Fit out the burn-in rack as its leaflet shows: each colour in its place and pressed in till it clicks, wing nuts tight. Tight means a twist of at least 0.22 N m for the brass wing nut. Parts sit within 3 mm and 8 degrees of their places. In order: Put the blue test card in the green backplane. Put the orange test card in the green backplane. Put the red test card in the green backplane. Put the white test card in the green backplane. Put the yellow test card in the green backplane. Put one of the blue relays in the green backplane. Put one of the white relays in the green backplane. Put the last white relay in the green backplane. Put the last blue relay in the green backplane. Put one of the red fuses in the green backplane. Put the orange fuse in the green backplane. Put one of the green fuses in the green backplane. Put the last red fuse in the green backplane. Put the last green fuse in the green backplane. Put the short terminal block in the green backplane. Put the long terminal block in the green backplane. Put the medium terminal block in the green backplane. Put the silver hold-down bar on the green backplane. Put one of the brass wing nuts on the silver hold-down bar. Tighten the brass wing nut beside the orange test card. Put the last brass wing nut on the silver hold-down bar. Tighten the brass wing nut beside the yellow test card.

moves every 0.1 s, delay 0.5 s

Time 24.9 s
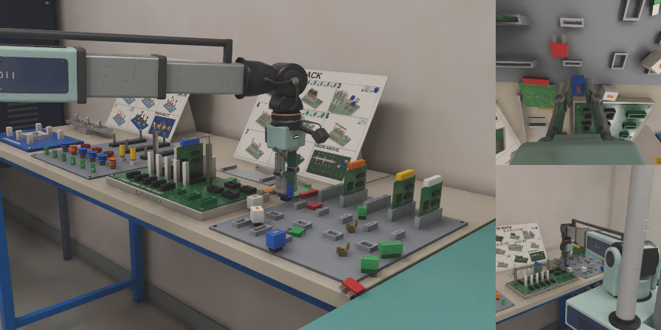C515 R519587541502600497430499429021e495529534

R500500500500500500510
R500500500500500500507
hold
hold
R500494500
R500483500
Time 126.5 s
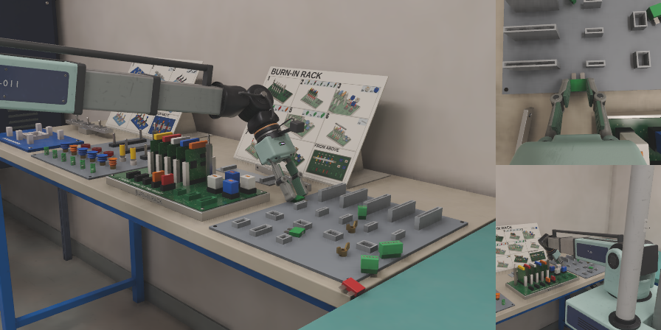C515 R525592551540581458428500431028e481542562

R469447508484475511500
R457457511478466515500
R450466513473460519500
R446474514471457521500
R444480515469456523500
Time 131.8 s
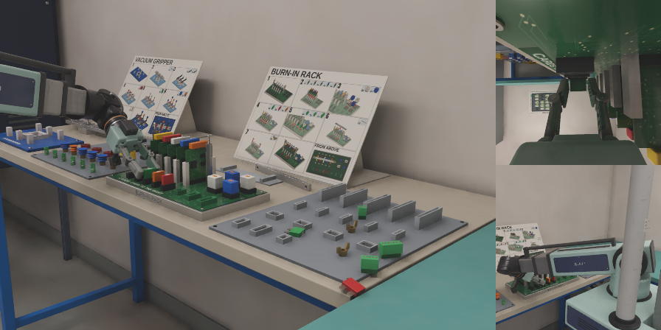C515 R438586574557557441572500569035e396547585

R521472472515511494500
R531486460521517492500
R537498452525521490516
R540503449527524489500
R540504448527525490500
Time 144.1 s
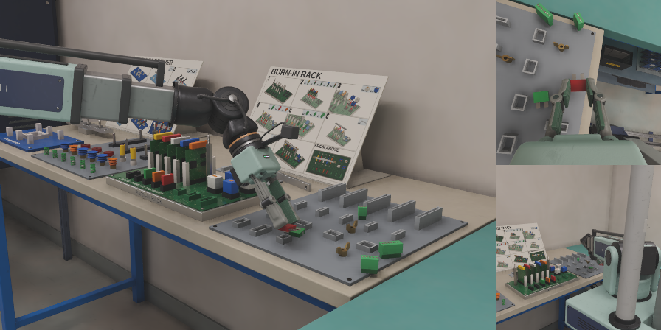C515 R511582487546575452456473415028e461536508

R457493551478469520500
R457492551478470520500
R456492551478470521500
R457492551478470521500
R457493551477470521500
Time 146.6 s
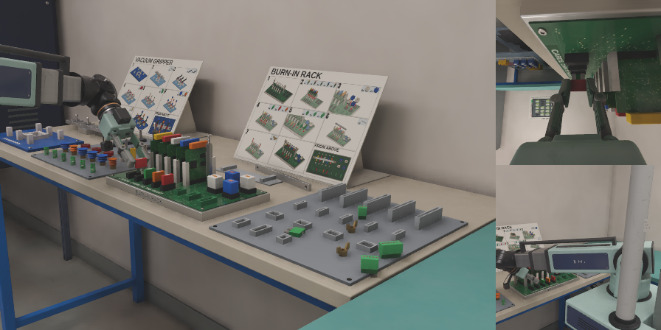C515 R431581580553564445572500569028e392540589

R500502500
R500504500499500500500
R500505499
R501508499
R501510499
R501512499
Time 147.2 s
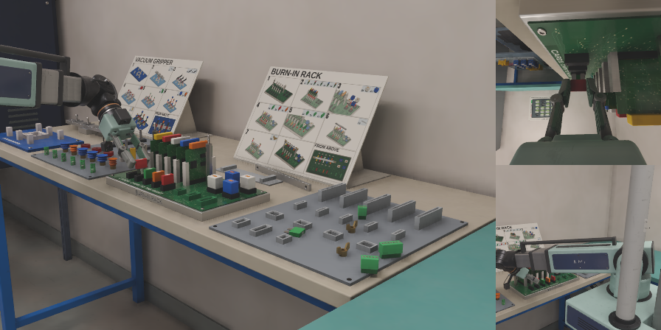C515 R432581580553564445572500569028e393540589

R501513499
hold
R501508499501500501500
hold
hold
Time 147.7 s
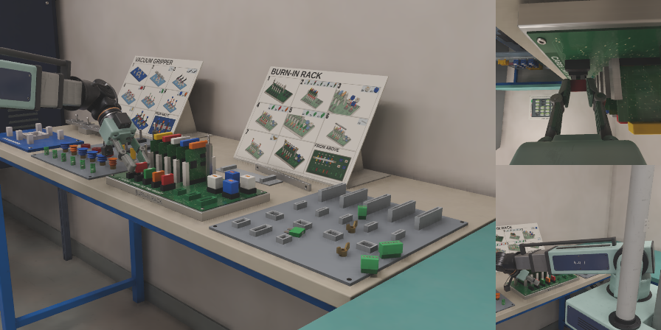C515 R432584580553563444572501569028e393543589

R501502500
R500500500
R500499501
hold
hold
R500499501500500500510
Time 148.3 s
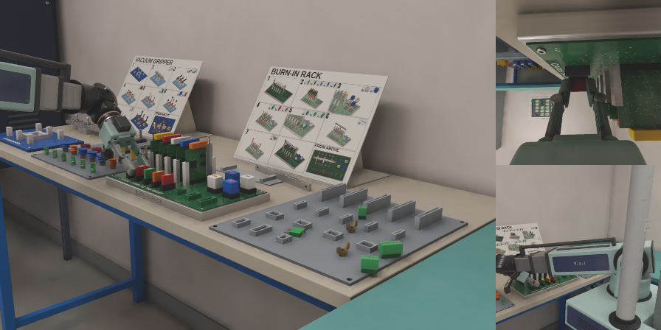C515 R432585580554563444572500569028e392544589

R500499501500500500507
hold
R499500500
R500495499
R500484500
R501469499
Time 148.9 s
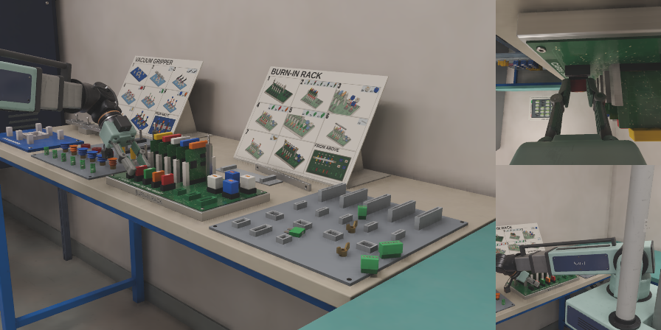C515 R432585580553564444572501569029e393544589

R503456497501501500500
R511452489505503500500
R524457478510506499500
R536472467514510499500
R544490460517512499500
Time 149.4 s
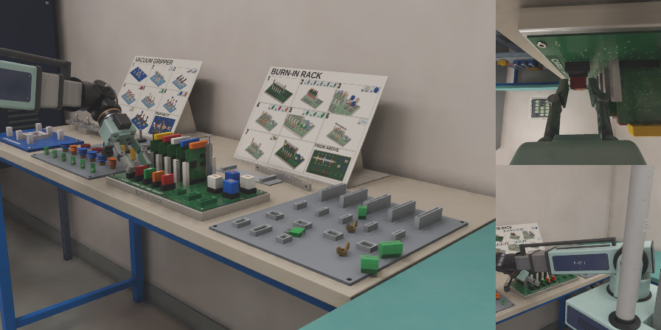C515 R432582580553564444572501569035e393539589

R547504458518514499511
R548510457518515499500
R549511457518515500500
R549511456517516500500
R549511456517516501500
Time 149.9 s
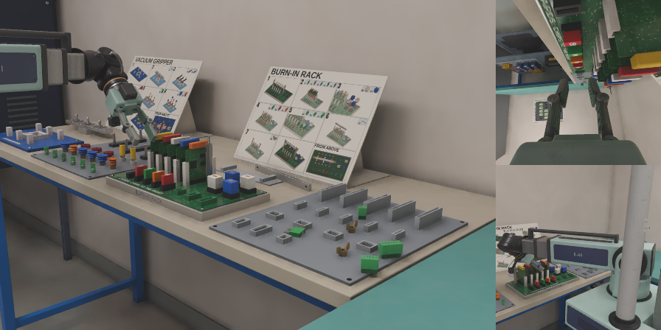C515 R441564572548571449578492562035e404522576

R548511457517517501500
R548511457516517502500
R548511457515517503500
R548511457515518503500
R549511457515518504500
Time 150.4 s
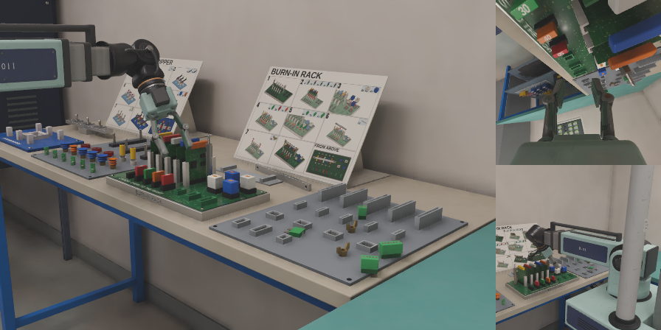C515 R463569552537584460590478537046e427520554

R548511457514518504500
R548511456513518505500
R548511457512519505500
R548511457512519506500
R548511457511519507500
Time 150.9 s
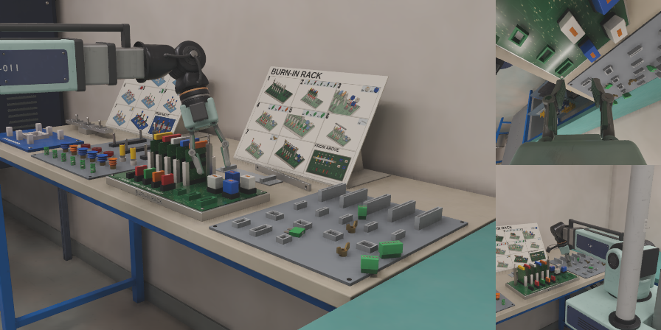C515 R485574532524594475597477505046e452520532

R546510458511519507500
R539511465509516506500
R527515475506511505500
R515514487503506503500
R507509494
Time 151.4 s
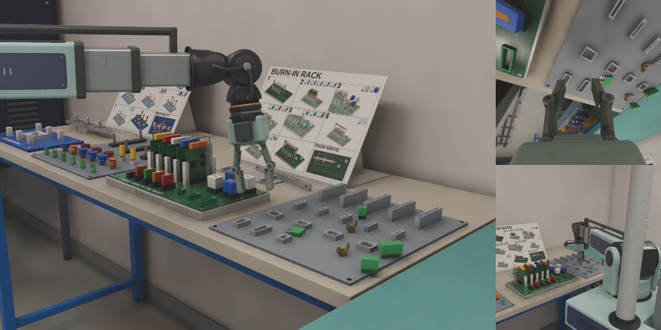C515 R507579513510599490595488472046e480522510

hold
hold
hold
R500509500
R500518500500499500500
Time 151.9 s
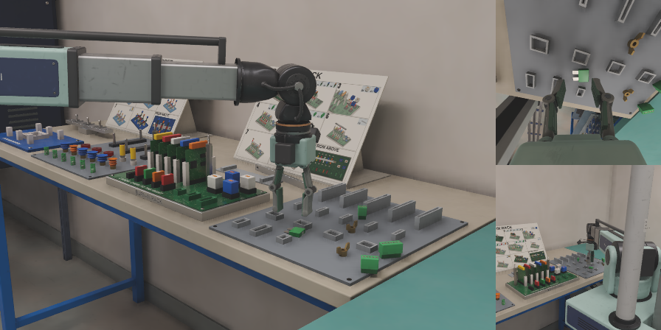C515 R521585500501600500589499454046e496527497

R500523499
R500521499
R500513500
hold
hold
hold
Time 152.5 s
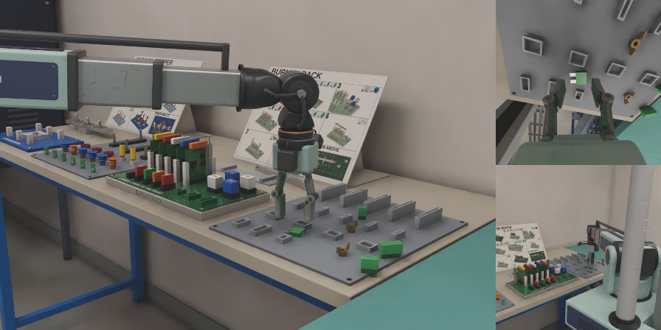C515 R521589500501600500589499454046e496531497

R500500500500500500460
R500500500500500500460
R500500500500500500460
R500500500500500500467
hold
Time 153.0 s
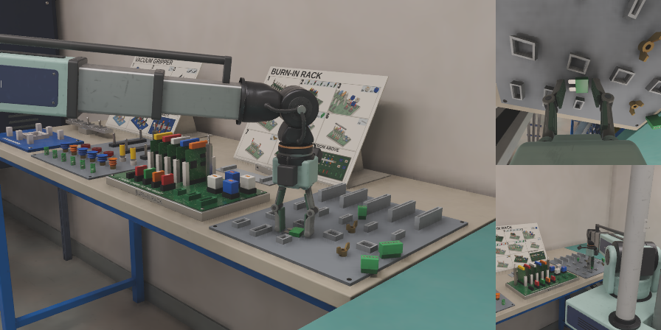C515 R521593500501600500589499454046e496534497

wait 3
R500489497500501500500
R500479491500503500500
R500480472500511501500
R500490453500518501500
R500501442500522502500
R499508445499521502500
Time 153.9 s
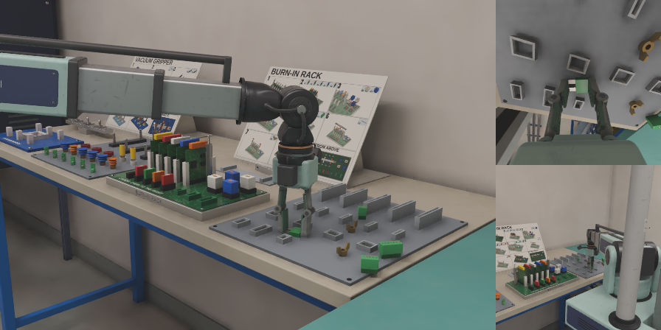C515 R521593500501600500589499454033e496533497

R500515462499514501500
R500518481499507500500
R500513494
R500506499499501500500
hold
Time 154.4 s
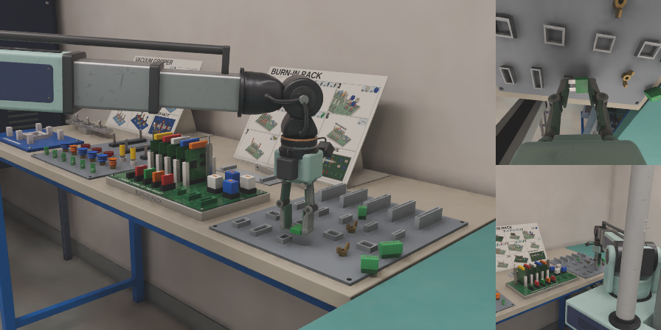C515 R521588483499600500577501436033e497530480

hold
hold
R500500500500500500510
R500500500500500500506
hold
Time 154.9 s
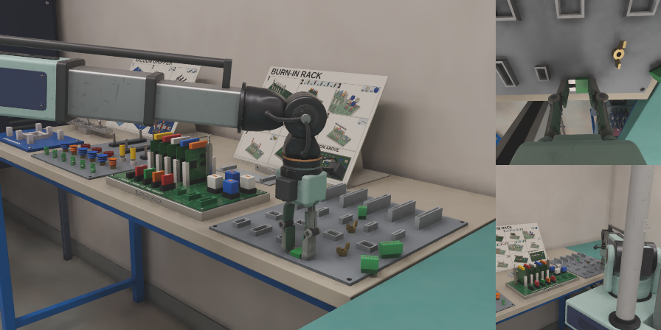C515 R521593476499600499570500429033e497534477

hold
R500495499501497501500
R500487499503493502500
R501481498506482504500
R503482498512468507500
R504486497517456508500
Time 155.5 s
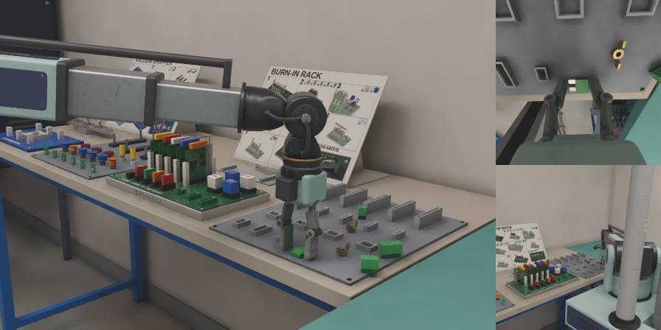C515 R521593476499600499570500429043e497534477

R505490496521450507500
R504492495524448505508
R504492495527448503500
R504493495528450500500
R504493496530452498500
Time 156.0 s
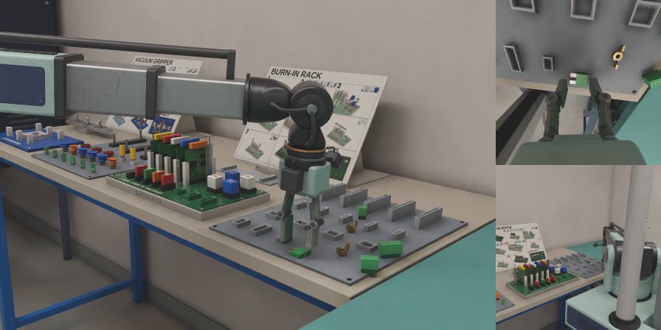C515 R521587475492599507586511451039e503529471

R503493497528459497500
R503494497523468496500
R502496497516479497500
R501498499
hold
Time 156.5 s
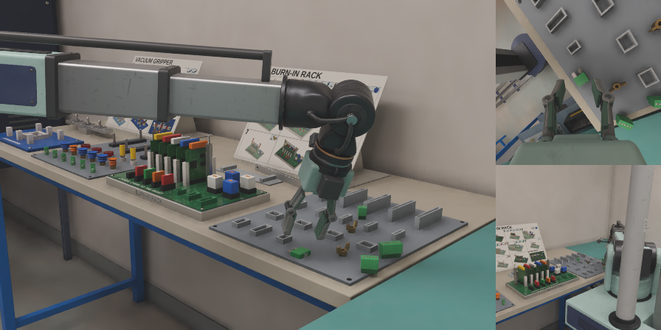C515 R523583473471591530592518534047e516531457

hold
R500500500500500500500
hold
R499504500
R498512501500499500500
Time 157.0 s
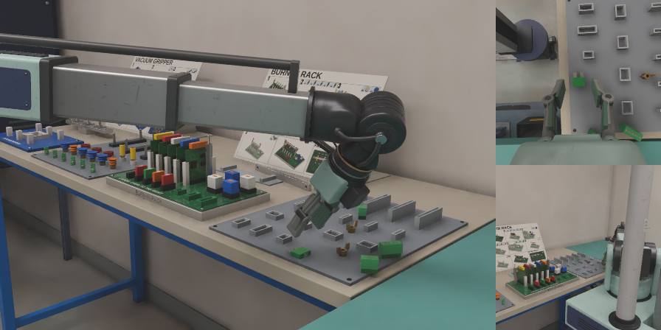C515 R524581472460582541572500569047e522533452

R498518502
R498521502501499500500
R498520502
R498518502500499499500
R498513502
R499508501
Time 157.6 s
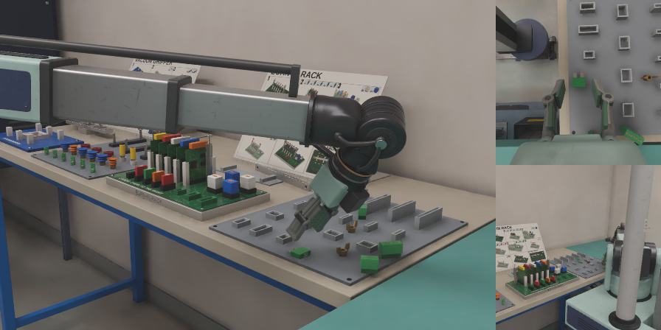C515 R524585472460582541571500570047e522536453

hold
hold
R500500500500500500460
R500500500500500500460
R500500500500500500460
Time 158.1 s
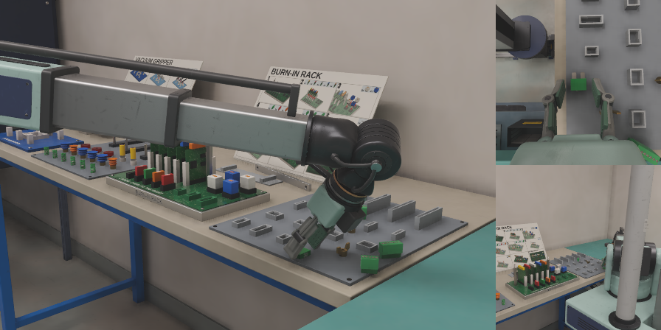C515 R523592473460582541571499571047e521542453

hold
R500500500500500500466
hold
hold
hold
hold
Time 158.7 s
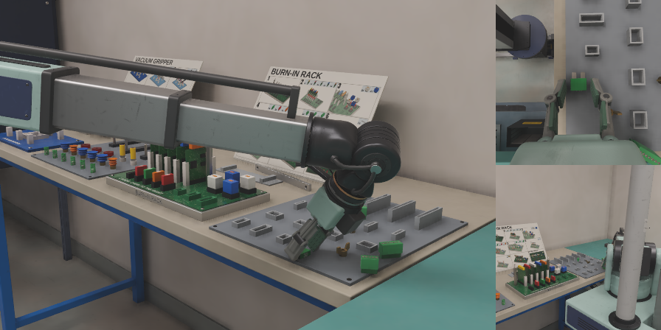C515 R523592473460582541571499571028e521542453

hold
R498489502
R495479506499500499500
R484475519495500495500
R472479532491500491500
R462485543488500488500
R458490548487501487500
R457493549486501486500
R457494549486500486500
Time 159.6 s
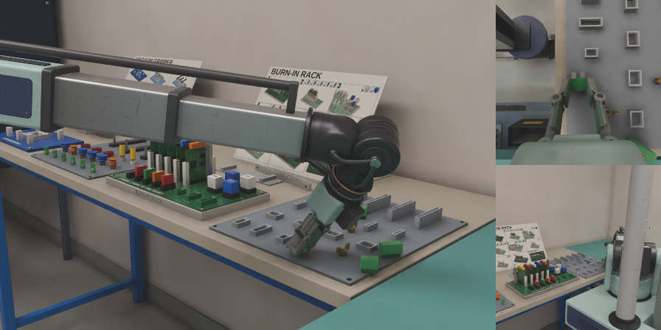C515 R522588474461583540571499571028e518536456

R457493549486500486500
R458493549487500486500
R458493549487500486500
R458493549487500486500
R458493550487500486500
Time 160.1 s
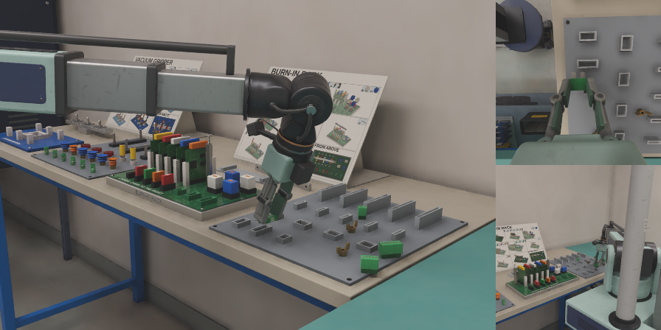C515 R505582494478595523571500570028e489526484

R457492549486500486500
R457492549486500486500
R457492549487500486500
R458493550487500487500
R458493550487500487500
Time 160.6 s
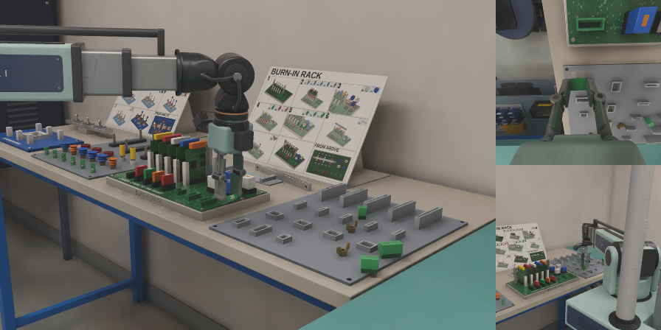C515 R486579517500600501571499571028e459521512

R458493549487500487500
R457492549487500486500
R457492549486500486500
R457492550486500487500
R458493550486501487500
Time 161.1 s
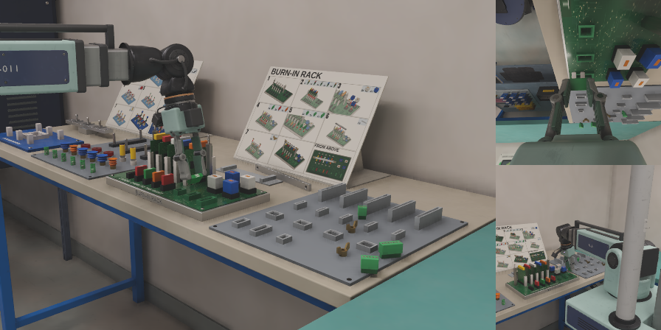C515 R466575539522595479571499571028e431521540

R458493549487501487500
R458493549487500487500
R458496548487500487500
R464508542488500489500
R472522533490501491500
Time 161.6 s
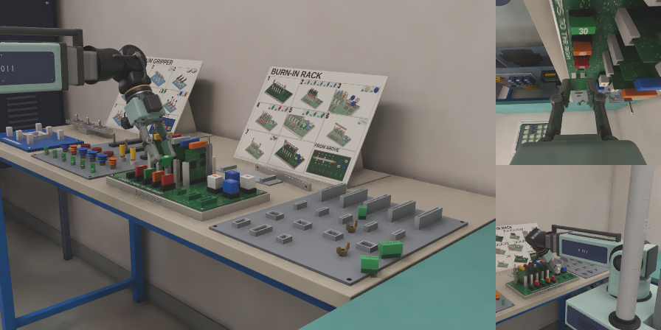C515 R447572562542581460571499571028e407525567

R484530519494501495500
R493530509
R498520502500500500500
hold
hold
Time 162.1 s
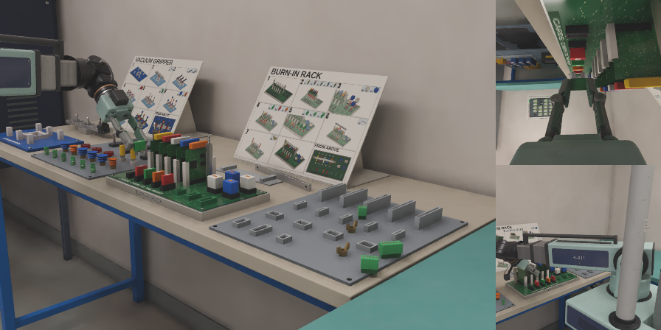C515 R428571583556562445571499571028e387535593

hold
hold
R500501500499500500500
hold
R500502500498501500500
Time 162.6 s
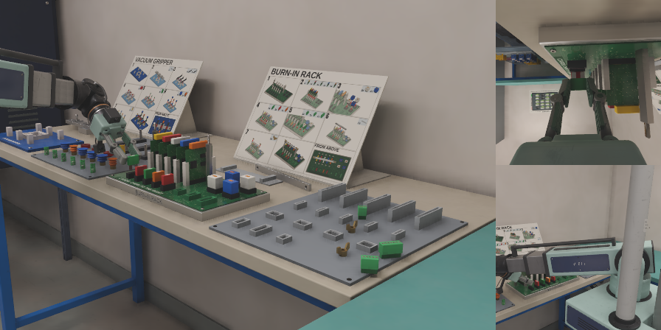C515 R425581587558558442571499571028e385543596

R500502499498501501500
R500503499498501501500
R500504499
R501507500
R501510500500501500500
R501512499
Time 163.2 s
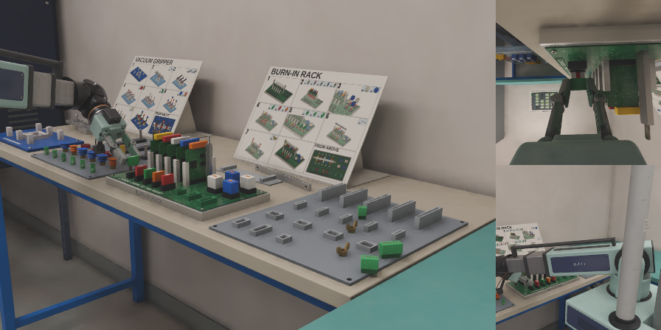C515 R425581586558557441571500570028e386544597

R501513499
R501511499
hold
hold
R500503500
